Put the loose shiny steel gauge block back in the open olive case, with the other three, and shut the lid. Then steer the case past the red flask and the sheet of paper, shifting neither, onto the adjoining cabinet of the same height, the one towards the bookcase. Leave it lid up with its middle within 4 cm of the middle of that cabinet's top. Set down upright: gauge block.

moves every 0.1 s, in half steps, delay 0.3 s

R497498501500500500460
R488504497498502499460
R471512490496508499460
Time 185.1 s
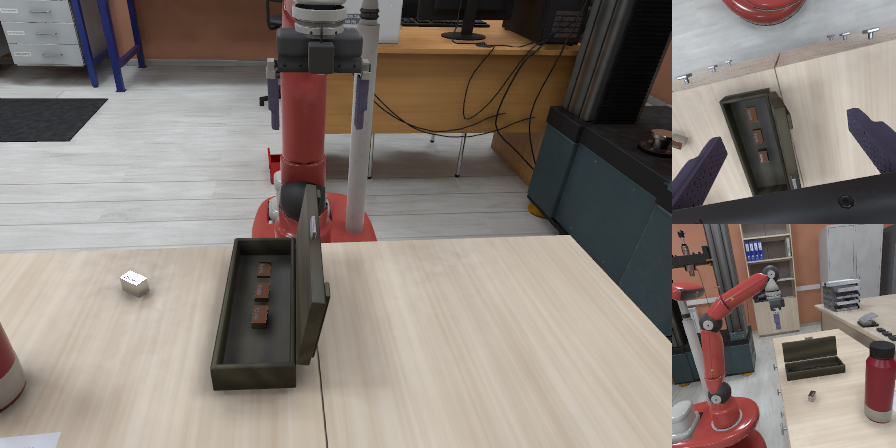C532 R495561415500600500600500509110e487546490

R443524481494514501469
R419534470496520502500
R404544463497524501500
R398546459497526498500
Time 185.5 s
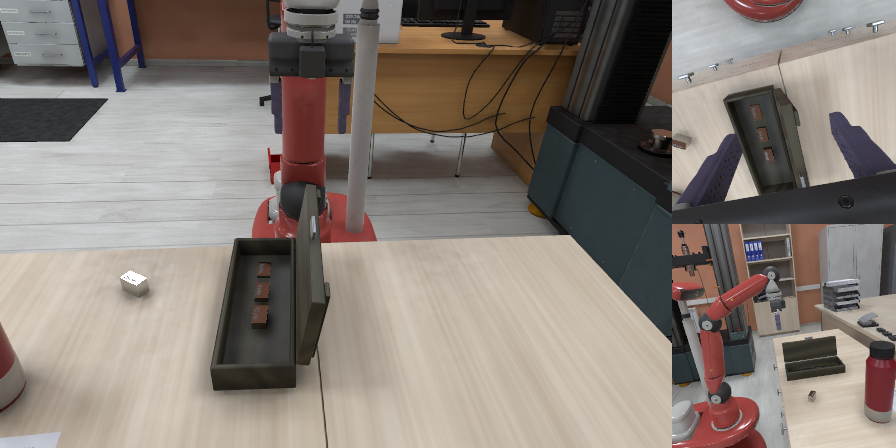C532 R491563414500600498600500506073e487546491

R395546459498528499500
R395546459501528498500
R395548459503528499500
R394548461503526499500
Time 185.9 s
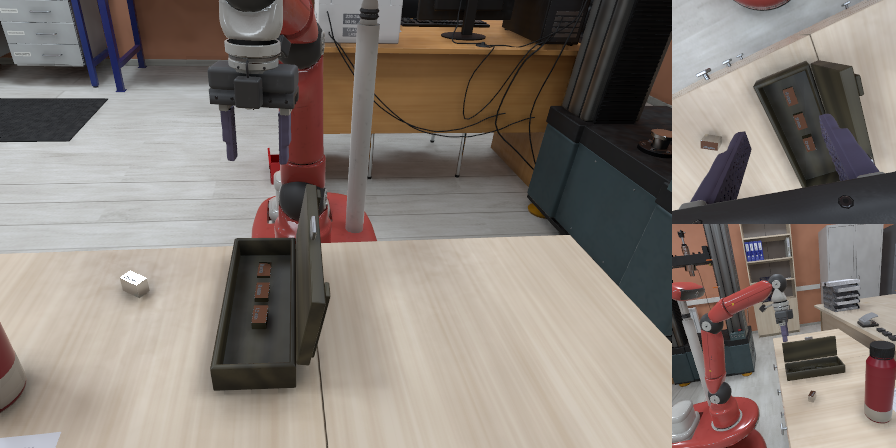C532 R471572406500600497599500488064e484546488

R396548462503526499500
R397548460502526501500
R406554461500526500500
R416566468500522500500
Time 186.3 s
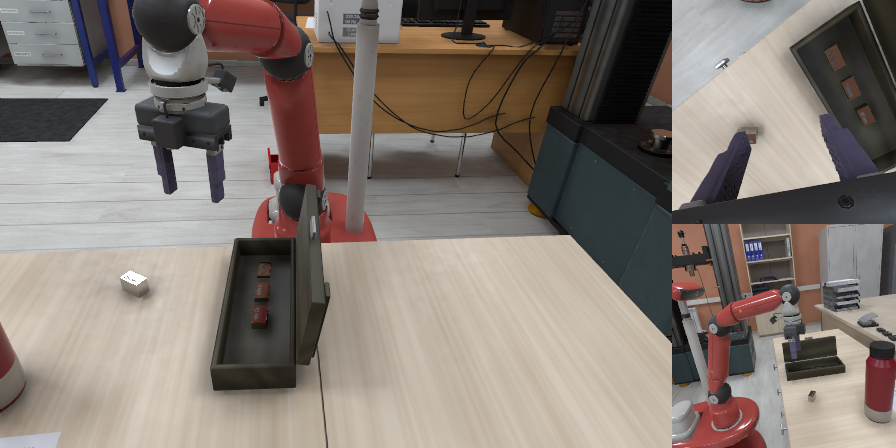C532 R449583397500600499595499469064e479549477

R439566479499516502500
R469556489499508502500
R492534497
R500514500
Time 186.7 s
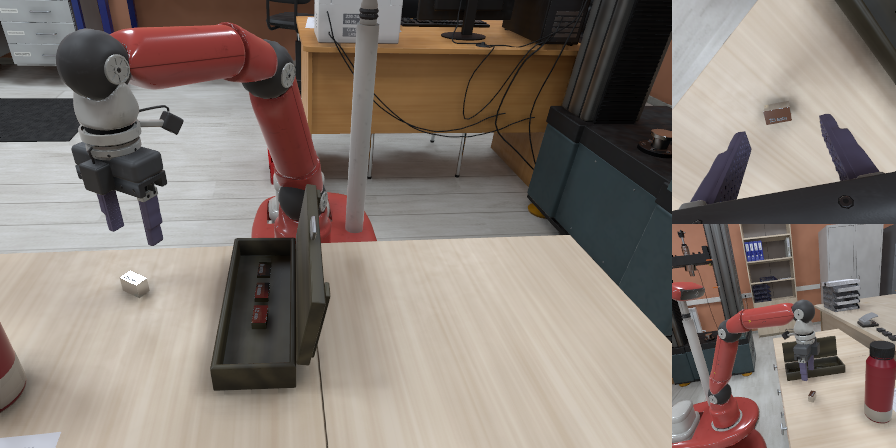C532 R430596390501600500588500453064e471554465

hold
hold
hold
hold
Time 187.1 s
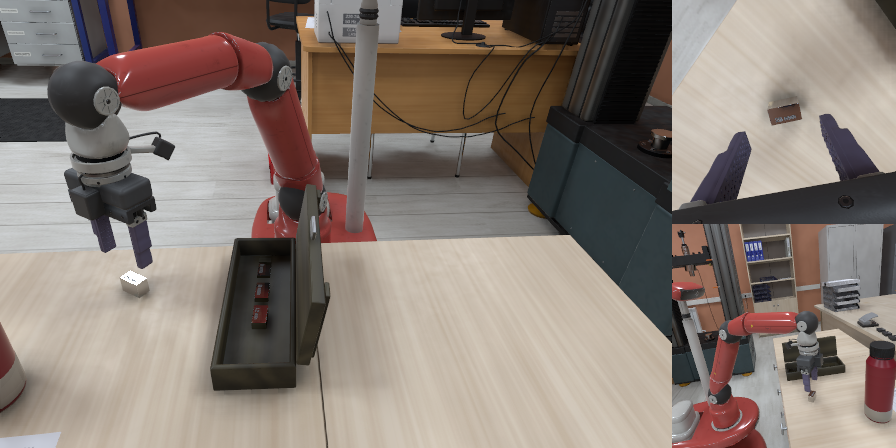C532 R427602389500600500587500451064e470555464

R501496503
hold
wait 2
R501514503
R499532502
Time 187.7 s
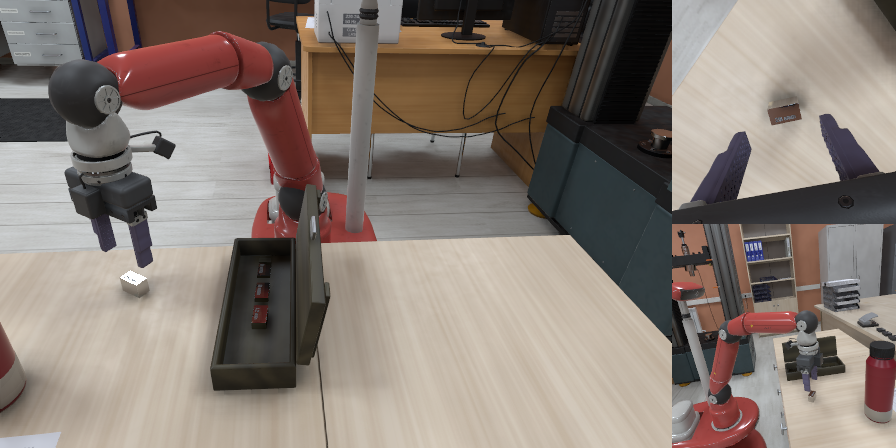C532 R427602389500600500587500451064e470555464

R499548502
R499554502
R499546502500502500500
R500534500
R502518501
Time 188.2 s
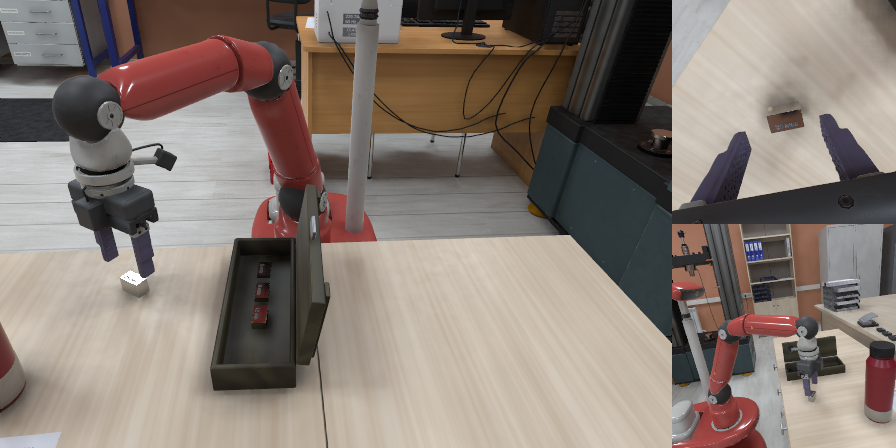C532 R427608389500600500587500451064e470554465

hold
hold
R499498502500500500462
hold
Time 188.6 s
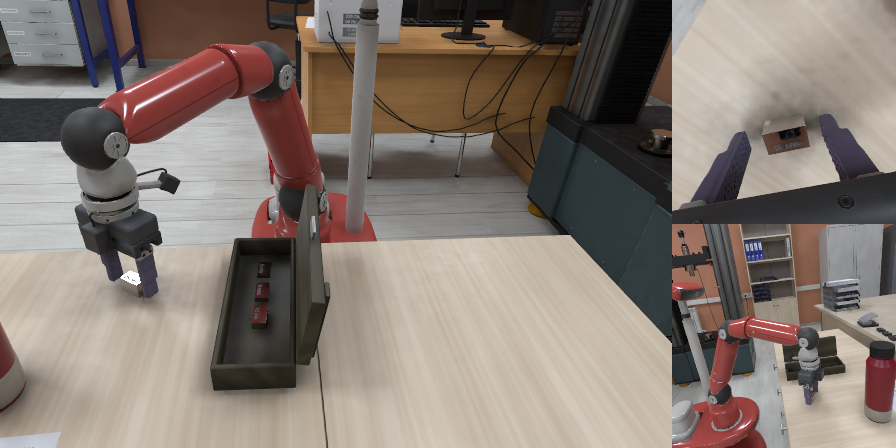C532 R427616389500600500587500450064e470554465

hold
hold
hold
hold
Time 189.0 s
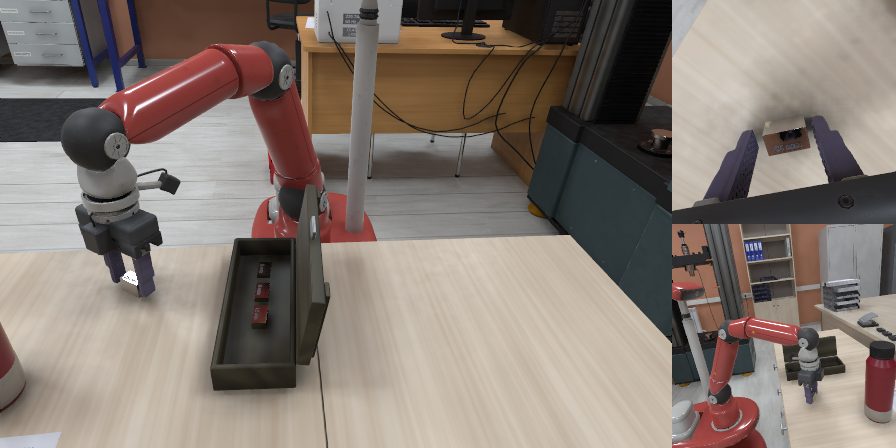C532 R427616389500600500587500450043e470554465

R502498501
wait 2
R499476502
R502454501500496500500
R512430496500482500500
R526422486500466500500
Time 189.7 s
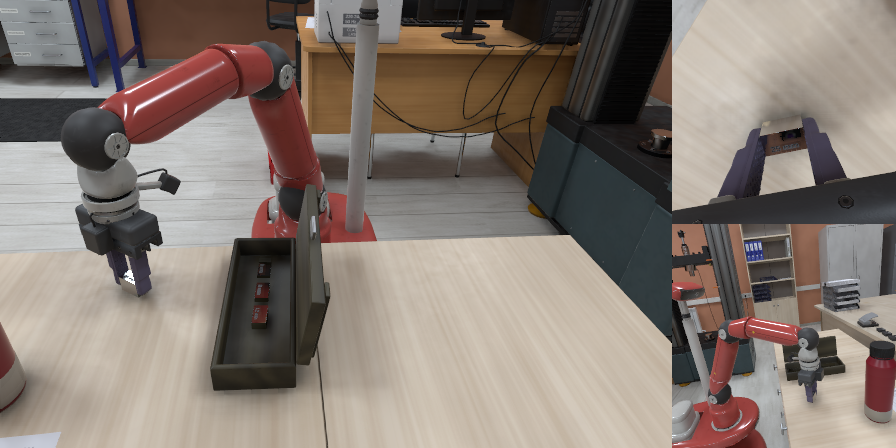C532 R427616389500600500587500450035e470554465

R537436477500452500500
R546462470500440500500
R553482468500434500500
R551492469500434500500
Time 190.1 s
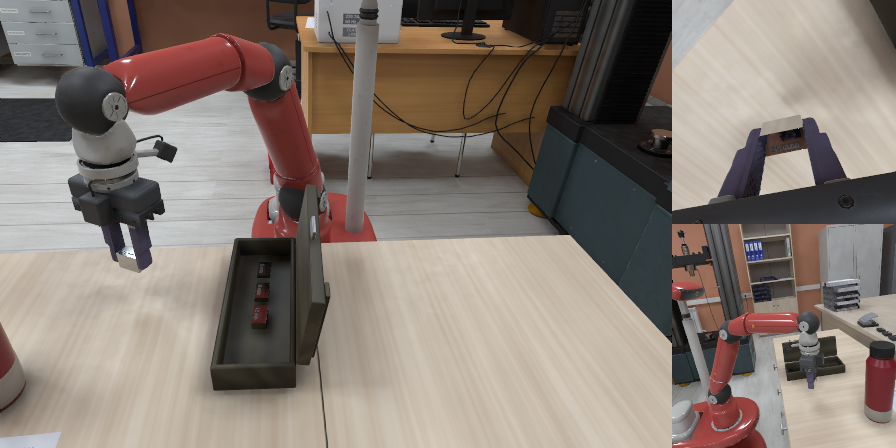C532 R431601387500600500594500466035e470555464

R551496469498434499500
R551498469498434499500
R551498469500434500500
R550498468500434500500
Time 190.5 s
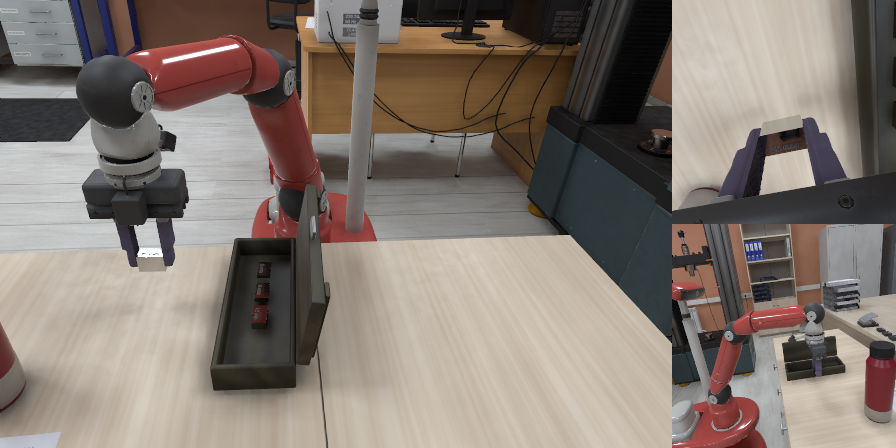C532 R441598380500600500599500512035e471556460

R550498468500434500500
R551498469498434499500
R551498469497434501500
R550498468499434502500
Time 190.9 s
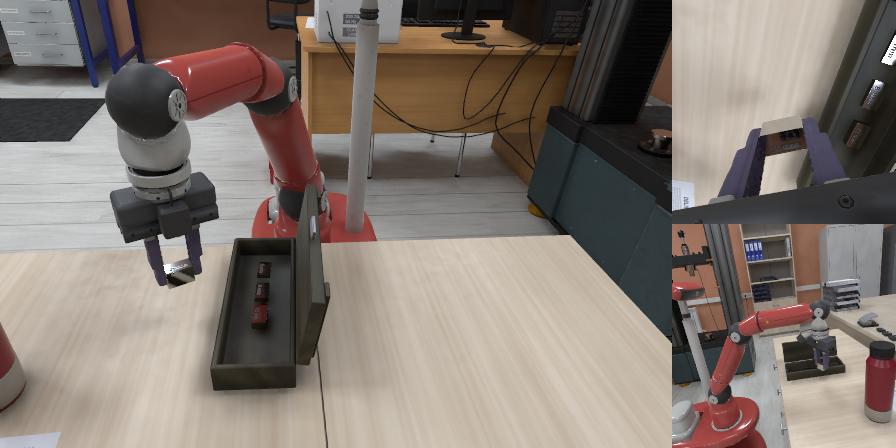C532 R452598373500600500582499557035e472559456

R550498468500434500500
R553502468500434500500
R553506470500436500500
R555512474500440500500
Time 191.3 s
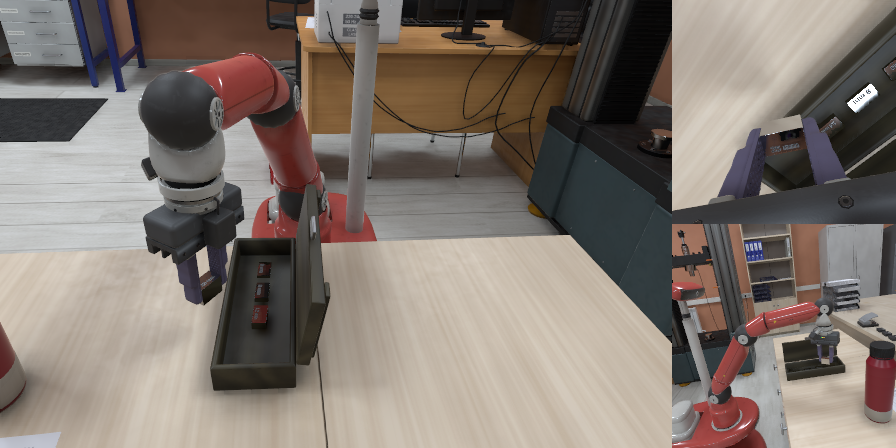C532 R462598366500600500545500589035e474562450

R545520482500456500500
R533522490498476499500
R518514498498490499500
hold
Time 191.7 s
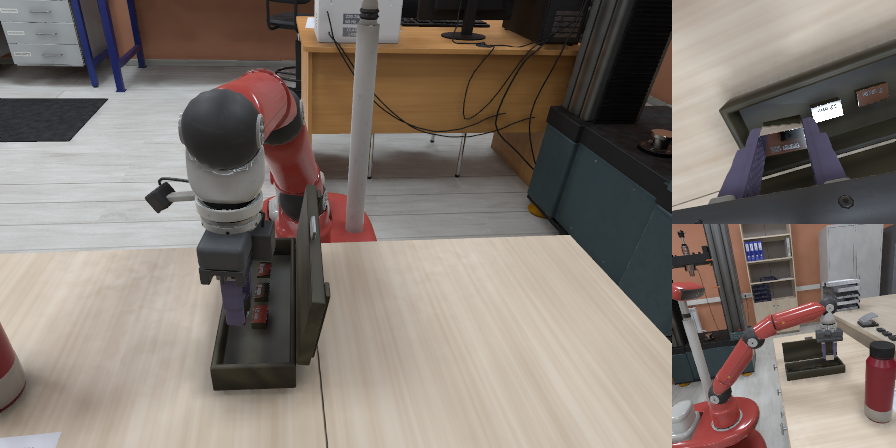C532 R474600359500600500502500600035e476567443

hold
hold
hold
hold
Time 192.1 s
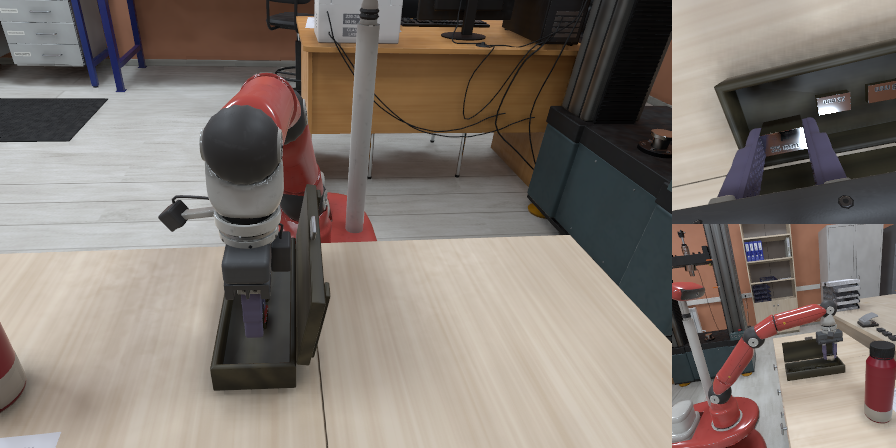C532 R477603358500600500494500600035e478566443

R496498502
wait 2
R499498502
hold
R499502502
R499512502
R501526503
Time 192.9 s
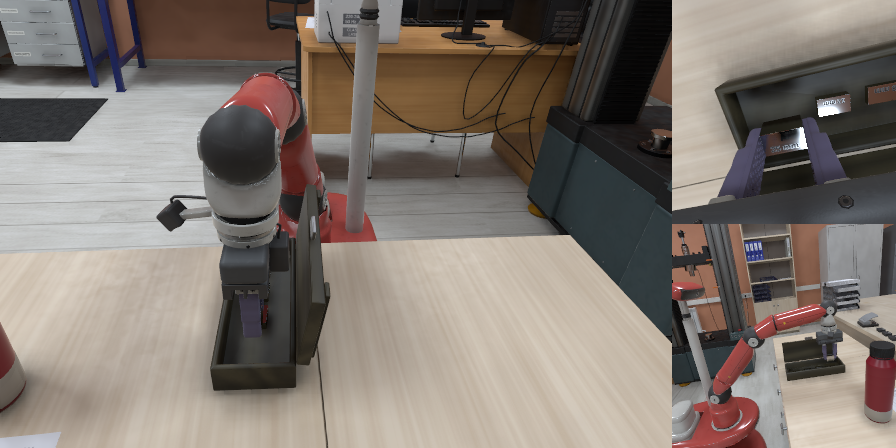C532 R477603358500600500495500600035e477566443

R502536504
R502538504
R502530501
R500522500500500500511
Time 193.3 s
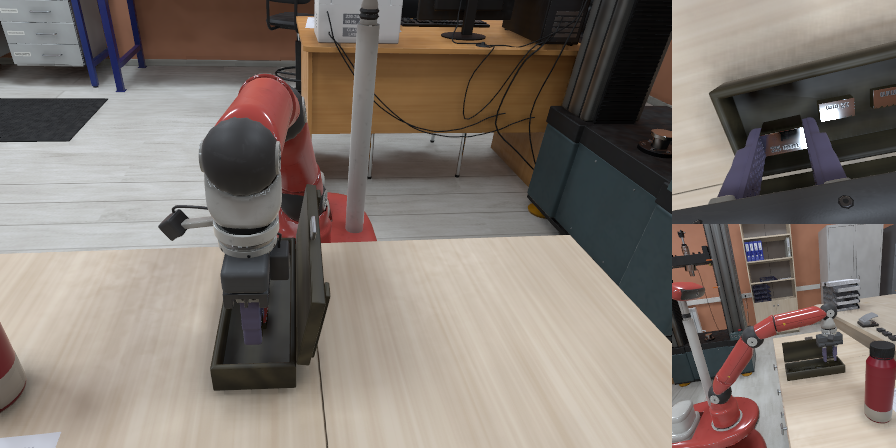C532 R477607358500600500495500600035e477566444

R499512502
hold
hold
hold
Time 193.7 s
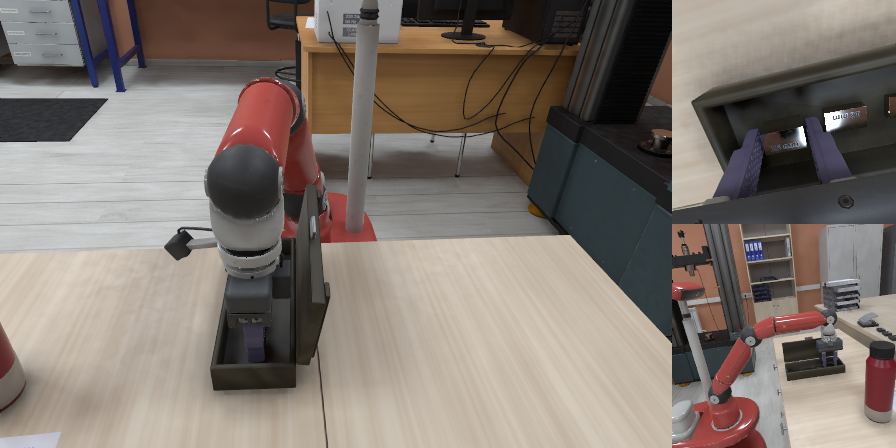C532 R477614358500600500495500600046e477565445

hold
R499476502
R497452505497500501500
R499422512496500499500
R502402518493500500540
R506390530493500500540
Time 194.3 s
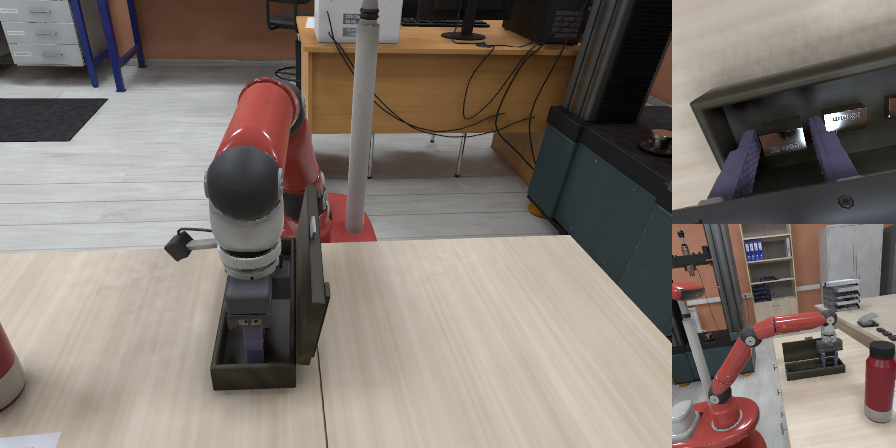C532 R477612358500600500495500600046e477565445

R511390541493500500540
R526398548490500501540
R545416551488500499540
R573446556494498498540
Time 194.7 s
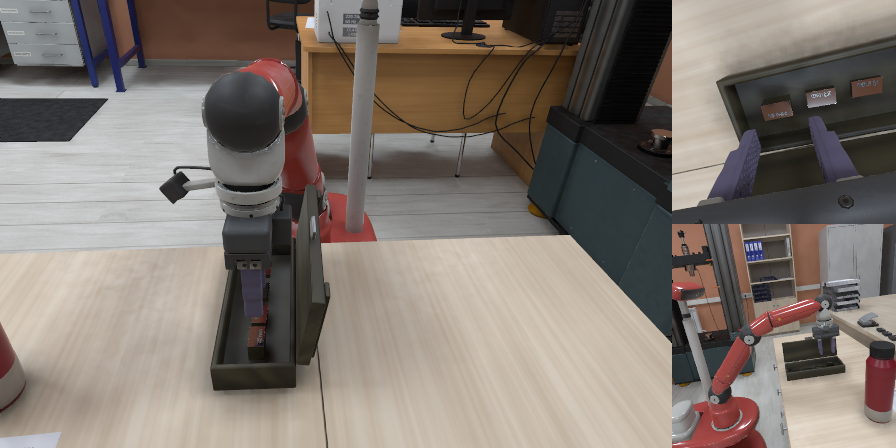C532 R478594362500600496495504600046e478563447

R593478555504498498540
R590508545508500498528
R571526538510500499500
R537546524510500499500
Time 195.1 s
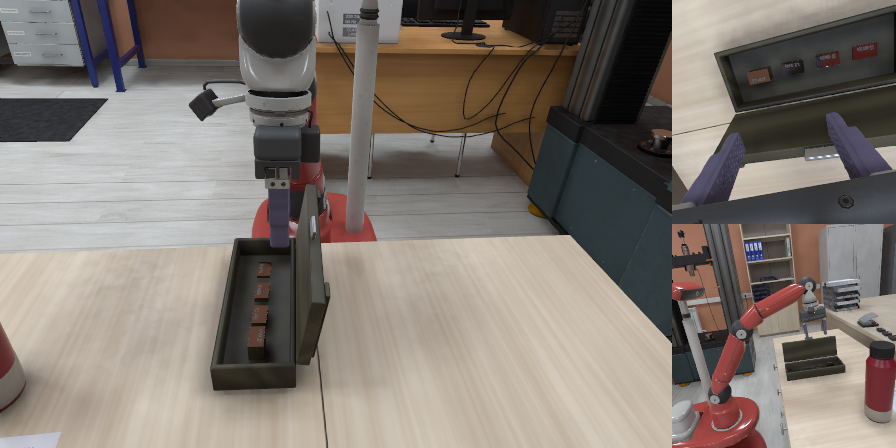C532 R487576372500599489494511599082e482557457

R502558511507500500500
R470544502507500500500
R450520500
R433506496503500499500
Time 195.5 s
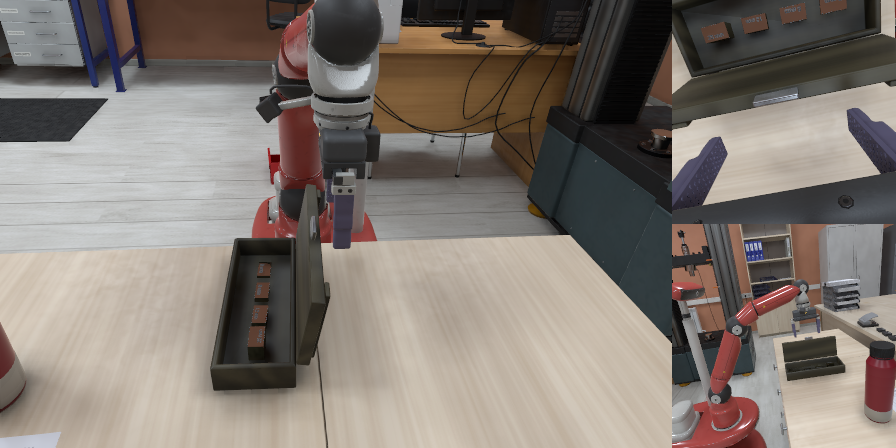C532 R503581380500600496494504600110e487554462

R424502495
R424510495502500501500
R427522497
R435536497
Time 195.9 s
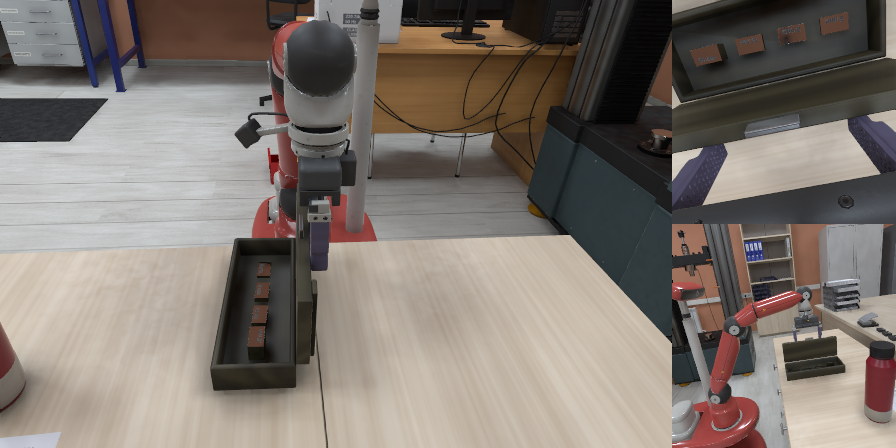C532 R494587380500600499494501600110e484553463

R442546497
R458550498
R469546499
R483538501
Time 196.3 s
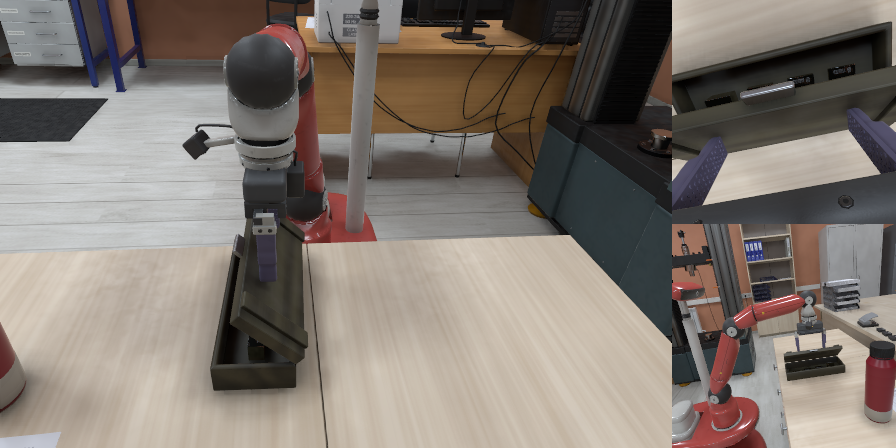C532 R479592379500600500494500600110e480554464

R489528502
R494514501
hold
hold
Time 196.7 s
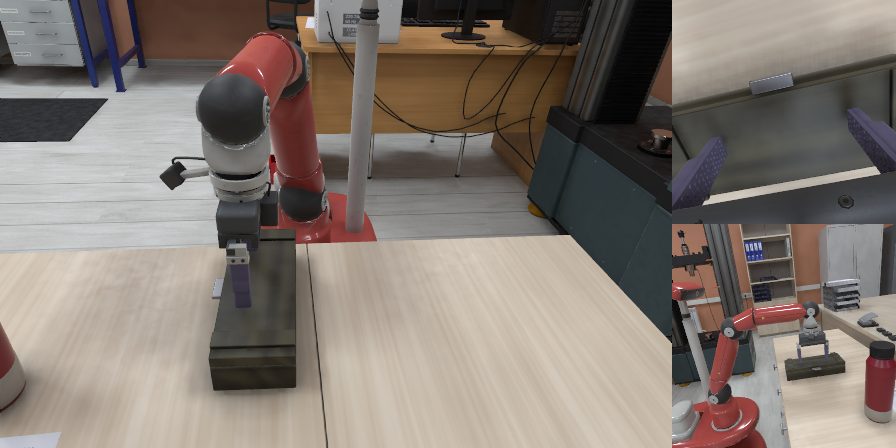C532 R472602378500600500494500600110e478553465

R487488501
R472474503
R446474502
R431492500
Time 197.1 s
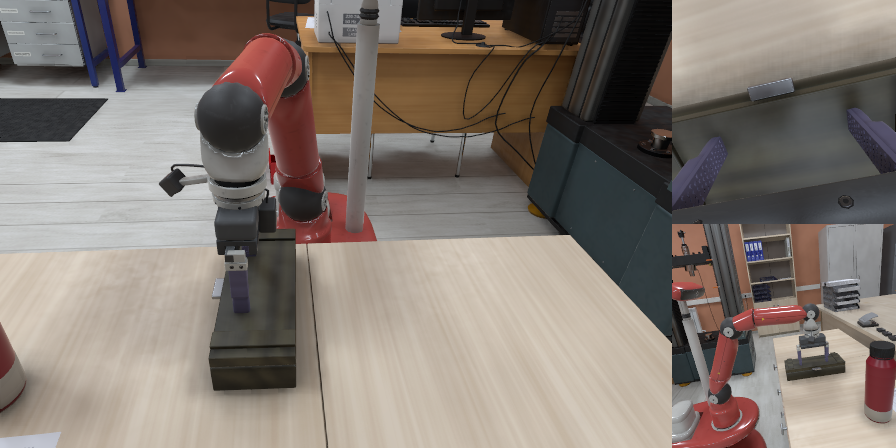C532 R471604379500600500494500600110e478553465

R439520498
R465544498
R490560501
R508562503
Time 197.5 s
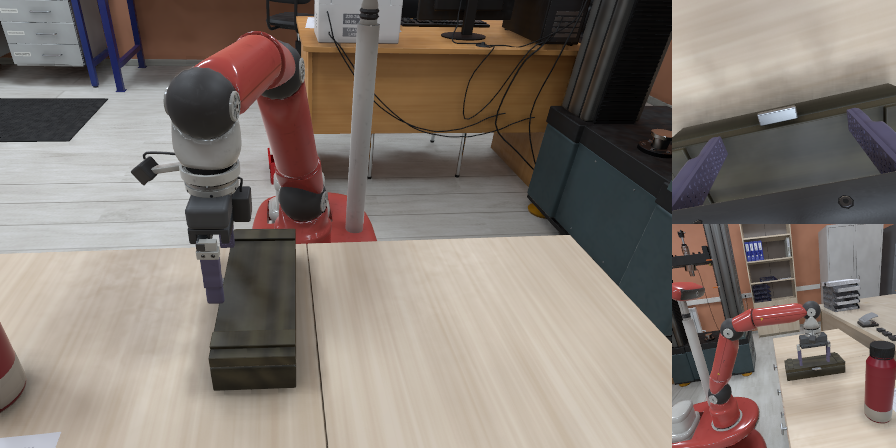C532 R461600379500600500494500600110e475554464

R522544503500502500500
R534520503
R545504501500502500500
R556498499500504500500
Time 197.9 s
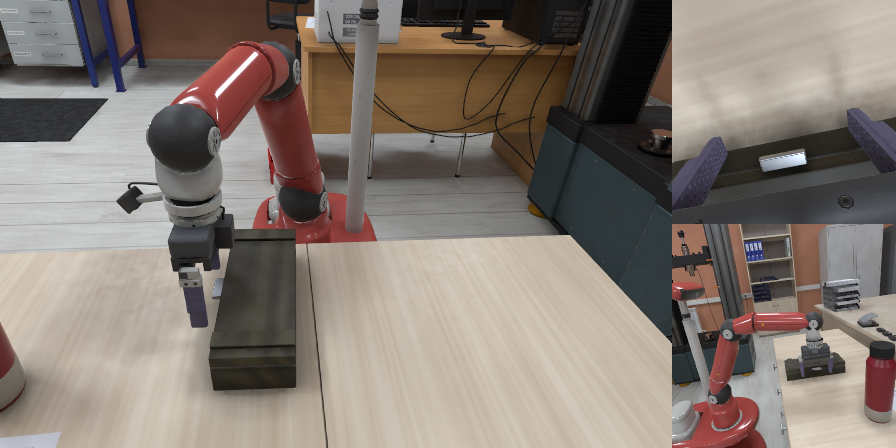C532 R458612378500600500494500600110e474554464

R574498496500504500500
R583498495500504500500
R587498493500504500500
R585498491500504500500
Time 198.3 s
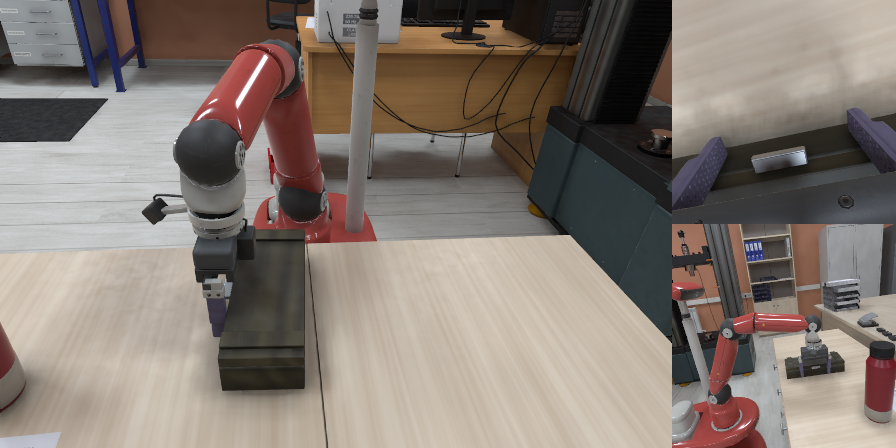C532 R466614378500600500497500600110e476553465

R587498493498504499500
R585498491498504499500
R585498491500504500500
R583498490500504500500
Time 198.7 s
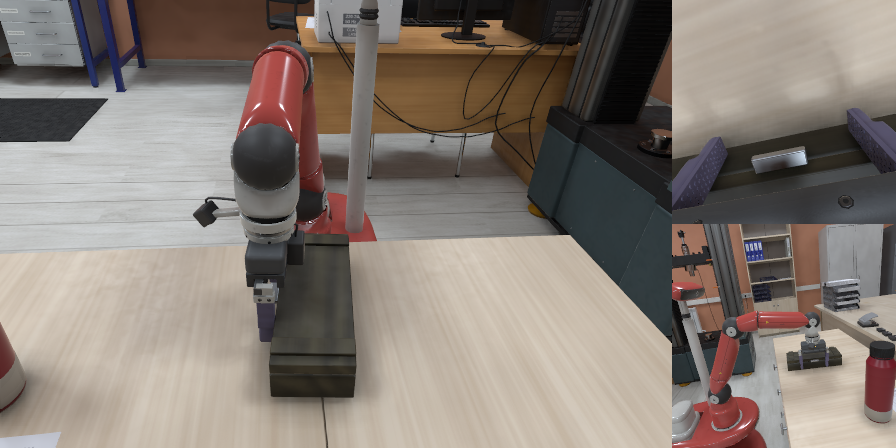C532 R482614376500600500501500600110e480554463

R584498489501504498500
R585498487499504497500
R584498486498504499500
R584498486500504500500
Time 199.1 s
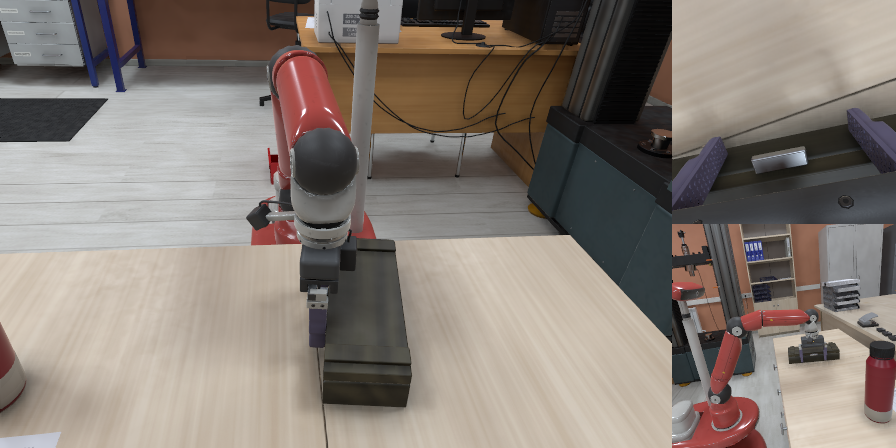C532 R499615374499600500505500600110e485555460

R582498485500504500500
R582498485498504499500
R582498485498504499500
R583496483500504500500
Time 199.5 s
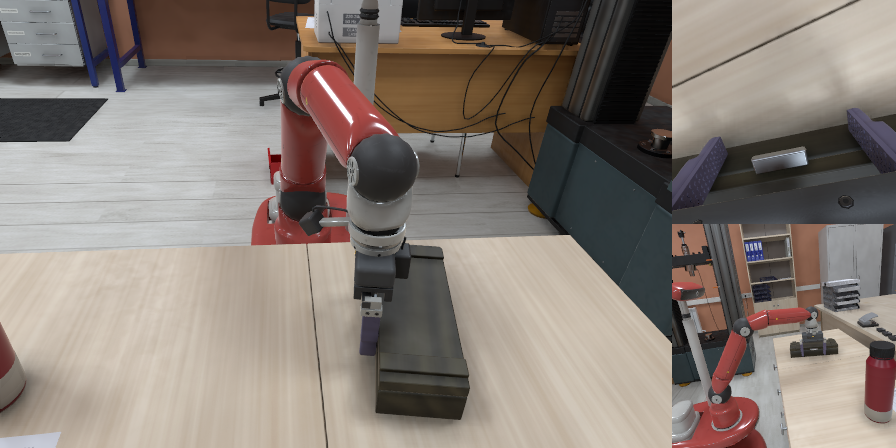C532 R516615371500600500509500600110e491558454

R581498482500504500500
R574498482498504499500
R560498485498504499500
R545498489
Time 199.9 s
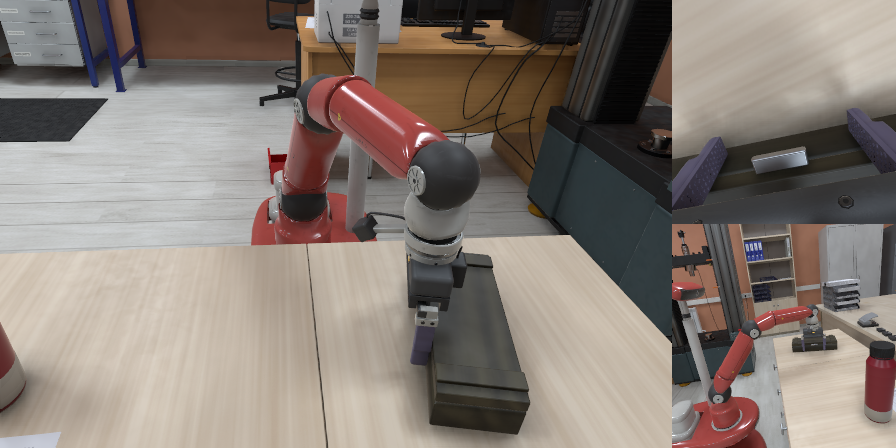C532 R533614367500600500513500599110e498564447

R525498495
hold
hold
hold
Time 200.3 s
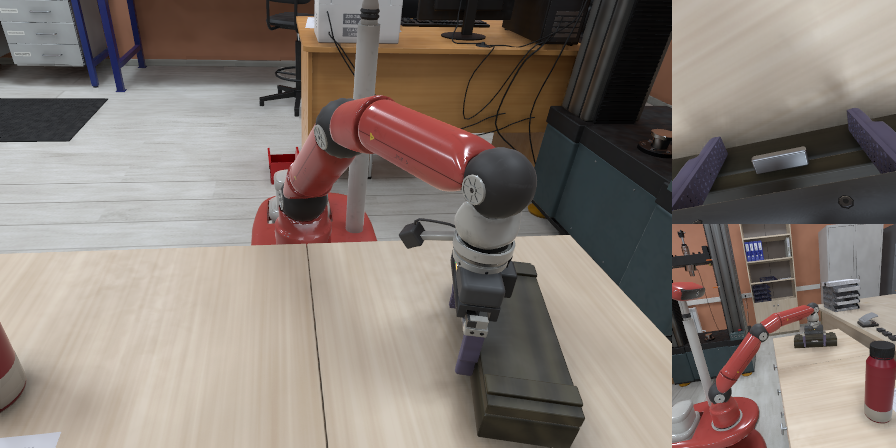C532 R545615364500600500516500599110e506571440

R479492506498500499500
R458480508
R447450511497500498500
R454424508494500498500
R462402506494500498500
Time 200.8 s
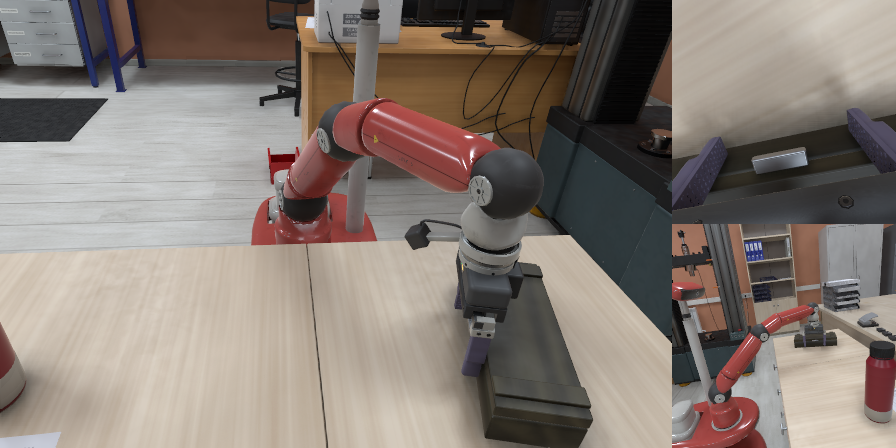C532 R546615364500600500515500599110e506571441

R468398505494500498500
R475416505492500497500
R482440505491500496500
R491470503
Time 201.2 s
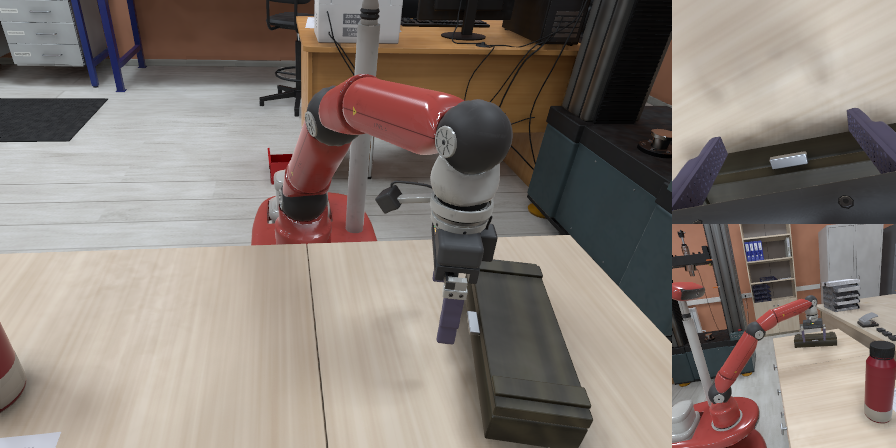C532 R536600365501600496515503599110e502567444

R496488502
hold
hold
hold
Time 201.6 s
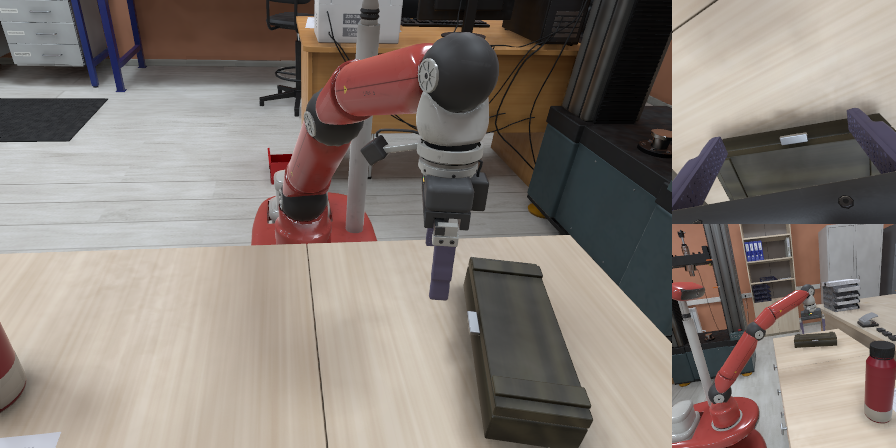C532 R533587366504600491516508598110e502567444

hold
hold
hold
hold
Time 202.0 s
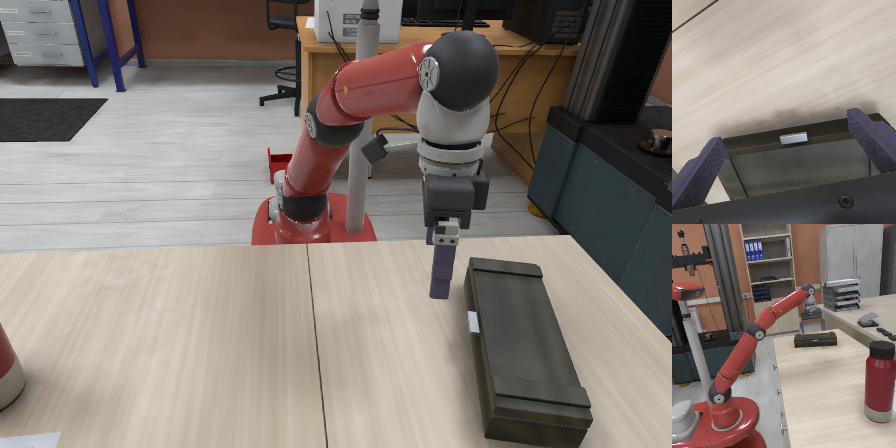C532 R533587366503600491515508598110e502567444

hold
hold
hold
hold
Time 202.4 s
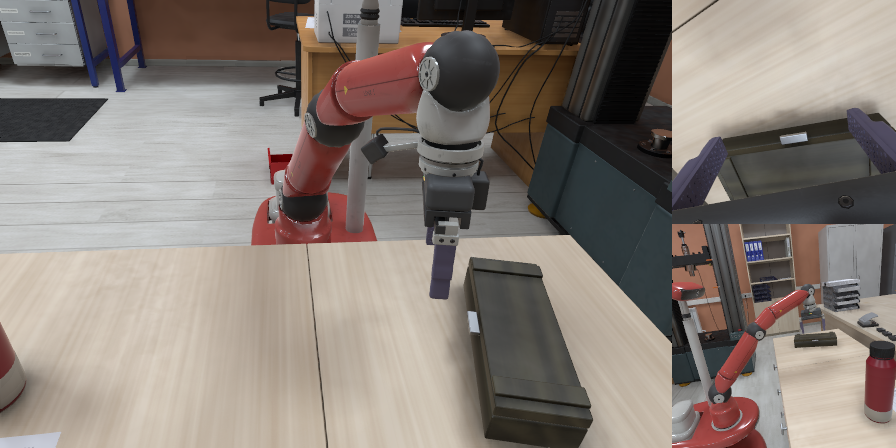C532 R533587366503600491516508598110e502567444

done
